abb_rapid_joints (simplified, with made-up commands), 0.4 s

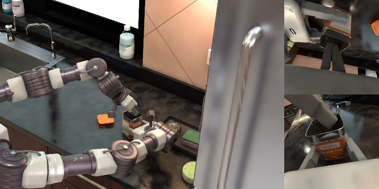R joints 76 29 -76 37 -51 56 -148, 701 -127 41, 20 94 -28, 98 -21 0, 64. L joints 90 -17 -56 28 -69 -42 107, 717 -138 90, 52 -17 -84, 19 98 -8, 6. Torso joints 650. Camera -443 -1123 1246, 63 52 -57, 65 -76 3
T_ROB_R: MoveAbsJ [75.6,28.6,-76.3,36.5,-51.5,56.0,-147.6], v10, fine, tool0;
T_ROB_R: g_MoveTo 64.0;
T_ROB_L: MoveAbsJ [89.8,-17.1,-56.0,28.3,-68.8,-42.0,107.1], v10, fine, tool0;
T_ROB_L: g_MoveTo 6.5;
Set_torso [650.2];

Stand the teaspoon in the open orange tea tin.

T_ROB_R: MoveAbsJ [75.7,28.5,-76.6,36.3,-51.4,56.3,-147.5], v10, fine, tool0;
T_ROB_R: g_MoveTo 89.1;
T_ROB_L: MoveAbsJ [90.1,-17.3,-55.9,27.6,-68.7,-41.9,106.7], v10, fine, tool0;
T_ROB_L: g_MoveTo 18.9;
